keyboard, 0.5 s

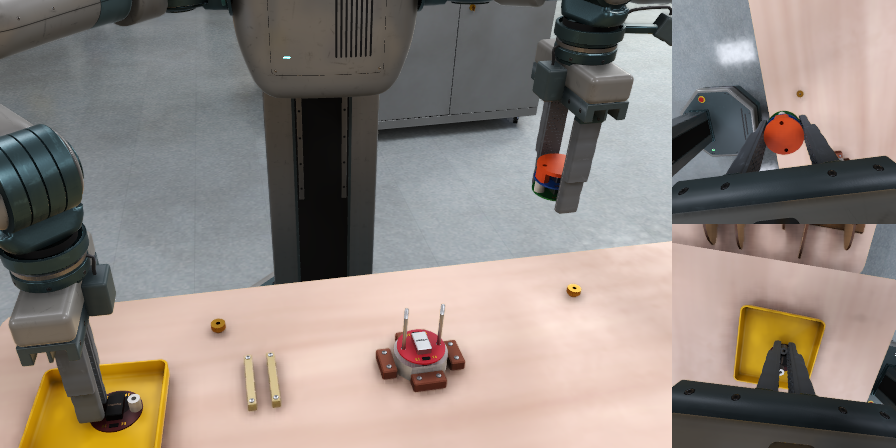R -247 510 449, -1 100 0, -17 0 98, 11. L 266 399 683, 0 100 1, 18 1 -98, 52. Camera 532, 0 55 84, 100 0 0

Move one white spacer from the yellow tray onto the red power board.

R> r15 x11 L> x10
